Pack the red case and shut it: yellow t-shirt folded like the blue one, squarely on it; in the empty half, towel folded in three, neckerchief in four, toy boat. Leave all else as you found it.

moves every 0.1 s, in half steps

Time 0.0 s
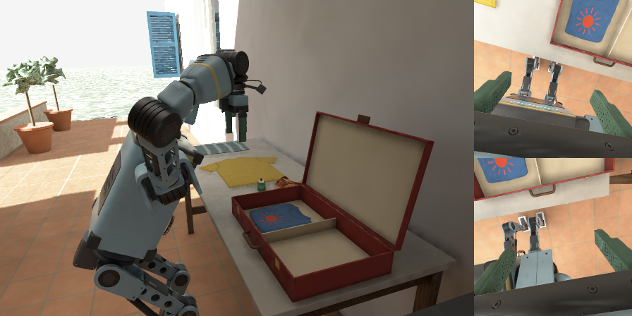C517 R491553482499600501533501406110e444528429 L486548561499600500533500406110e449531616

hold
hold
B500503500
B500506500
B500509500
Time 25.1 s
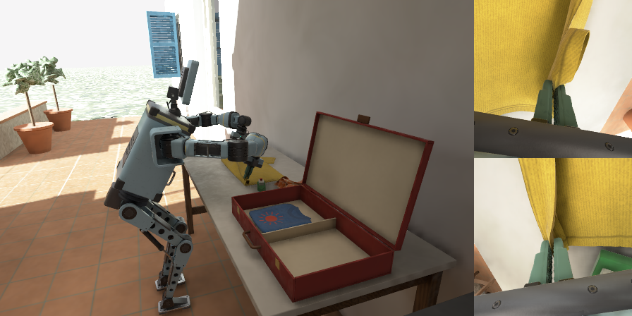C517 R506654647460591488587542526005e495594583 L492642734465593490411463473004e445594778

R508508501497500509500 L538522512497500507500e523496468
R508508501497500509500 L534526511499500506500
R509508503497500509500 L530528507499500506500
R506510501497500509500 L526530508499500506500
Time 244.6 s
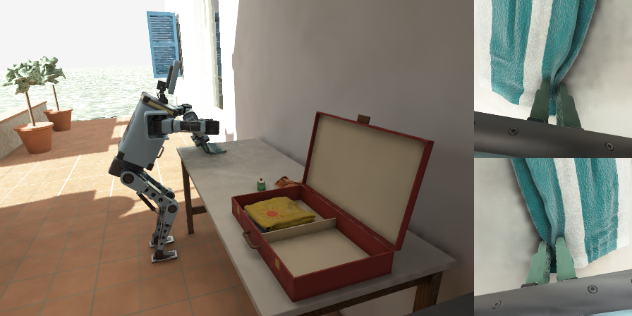C517 R442662804537592511589461526010e458598731 L430662847537592511411539475010e392596915

R502506500498500500495 L500506502498498500495
R502506500498500500495 L500506502498498500495
hold
L502506502500500502500
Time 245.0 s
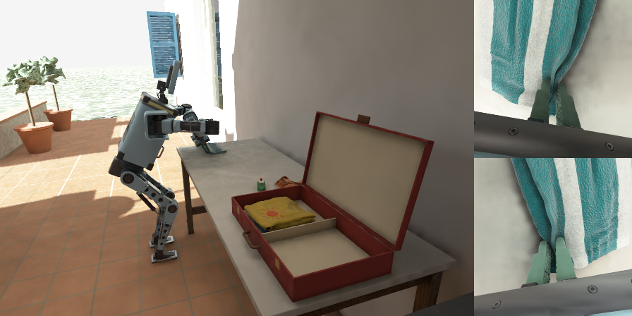C517 R442662804537592511589462526009e458598731 L430662847538592510412539475010e391596915

hold
hold
hold
hold
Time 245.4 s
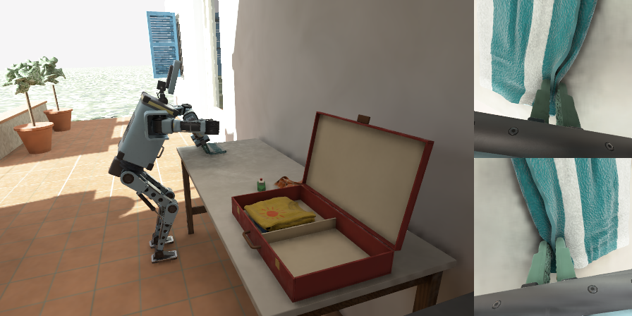C517 R442662804537592511589462526009e458598731 L430662847537592510411539475009e391596915

R508492501 L507492505
R517476503 L515478506
R523466504 L519468507
R523462504 L519462507
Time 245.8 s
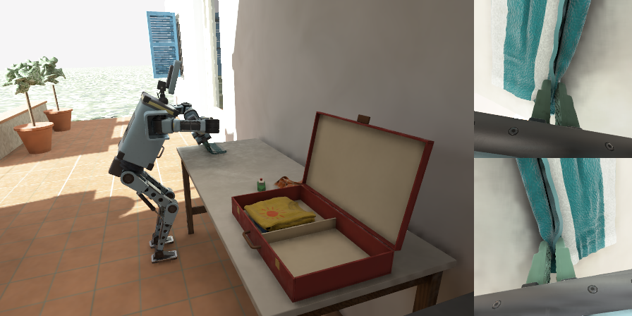C517 R445657805536593510589462526009e458596730 L433657848537592510411538475008e391594915

R523458504500500500500 L521458507
R523456504500502502500 L521456505500500502500
R525452504 L523452504501500504500
R525450504499500504500 L525450504499500504500
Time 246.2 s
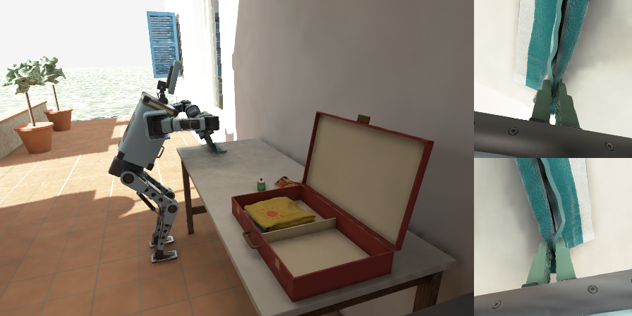C517 R450647806535593510590463525009e458591728 L438647849535593510410536475008e391588915

R525448504499500504500 L525448506499500504500e501462494
R527446504499500504500 L525446506499500504500e503464491
R529444503499500504500 L527444504499500504500
R527444504497500505500e497466496 L525444506499500506500
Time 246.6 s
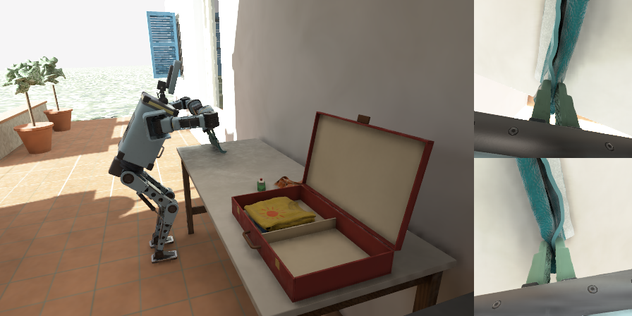C517 R456635807531594509591467526009e457584727 L443636850532594509409533474008e391581914

R525442504499500504500e496464501 L523442504
R521440503499502504500 L521440503501500504500
R514438500 L514438500
R510436498 L510436498
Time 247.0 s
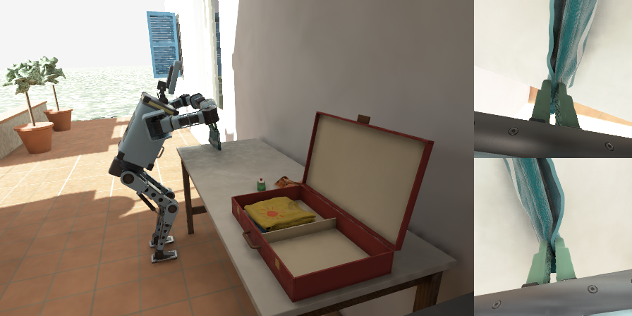C517 R459622807529595508592470526009e456577727 L447622851529595509408531474008e392575912

R506438497 L506438497
R503438495 L504438497e497466492
R501440496 L501442496e496464490
R501442496 L501442496
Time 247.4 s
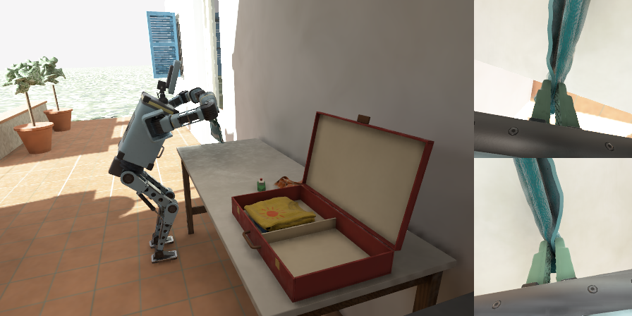C517 R460609806529595509592470526009e455571727 L448610850529595509408531474008e392568910

R501446496 L501446496
R501448496 L501448496
R501454496e492474499 L502452498
R502454498e490470502 L500456498
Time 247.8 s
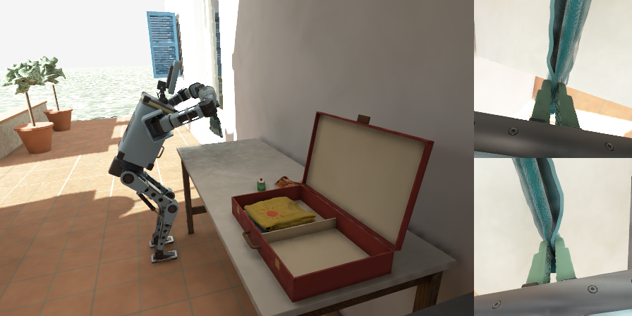C517 R460598806529595509592469526009e453566727 L448599849529595509408531474008e392563908

R502458498 L500458498
R500462498 L502464498
R500478498 L502478498
hold
